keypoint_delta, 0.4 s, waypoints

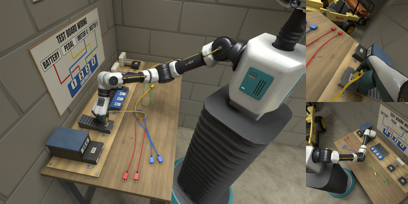R -212 702 593, 1 100 1, -21 1 -98, 5, tips 14 33 124, 16 60 125, 6 45 62, -10 43 56, -22 42 51. Base. Camera 782, 4 68 73, 100 -6 0

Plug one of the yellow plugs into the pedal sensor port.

R501508500499501495501501505t506539480i508462478m500500501r500500500l501500499 B500500500
